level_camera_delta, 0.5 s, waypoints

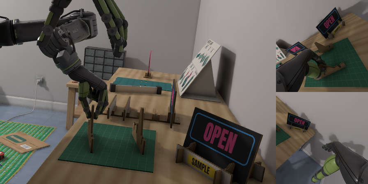R -84 66 584, 0 100 0, 100 0 6, 96, tips 15 -12 123, 21 106 124, 4 106 125, -13 107 122, -28 104 102. L -94 302 985, 7 100 -2, -97 7 -25, 1, tips 15 -38 125, 23 -53 126, 7 -54 125, -11 -42 56, -22 -42 51. Base. Camera 392, 3 22 97, 99 -11 0

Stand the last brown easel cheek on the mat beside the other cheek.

R500500500500500500500 L499503500500500500512t500508500i500491500m500492500r500500501l501501501
